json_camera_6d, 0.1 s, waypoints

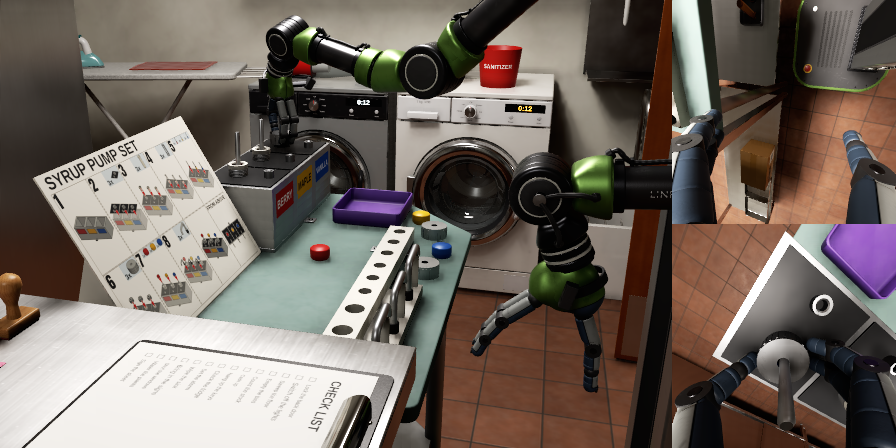R -127 -206 1668, 2 94 33, 43 29 -86, 50, tips 0 -35 145, 12 33 146, -12 33 146. L 259 178 939, -24 89 39, 93 32 -16, 126, tips 0 75 145, 12 -74 147, -12 -74 147. Base. Camera 1340, -1 -94 -34
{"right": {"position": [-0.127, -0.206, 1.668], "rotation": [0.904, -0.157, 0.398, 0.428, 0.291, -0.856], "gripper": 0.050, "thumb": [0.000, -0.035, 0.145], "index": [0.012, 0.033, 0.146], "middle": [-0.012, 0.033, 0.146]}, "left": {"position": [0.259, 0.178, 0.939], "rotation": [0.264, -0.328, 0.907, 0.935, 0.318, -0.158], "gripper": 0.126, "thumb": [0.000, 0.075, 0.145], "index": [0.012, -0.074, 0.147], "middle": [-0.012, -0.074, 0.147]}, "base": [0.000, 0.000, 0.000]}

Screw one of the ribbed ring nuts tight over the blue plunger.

{"right": {"position": [-0.128, -0.206, 1.670], "rotation": [0.773, -0.225, 0.593, 0.634, 0.262, -0.728], "gripper": 0.029, "thumb": [0.000, -0.007, 0.137], "index": [0.012, 0.012, 0.141], "middle": [-0.012, 0.012, 0.141]}, "left": {"position": [0.258, 0.179, 0.939], "rotation": [0.264, -0.329, 0.906, 0.935, 0.318, -0.157], "gripper": 0.126, "thumb": [0.000, 0.075, 0.145], "index": [0.012, -0.074, 0.147], "middle": [-0.012, -0.074, 0.147]}, "base": [0.000, 0.001, 0.000]}
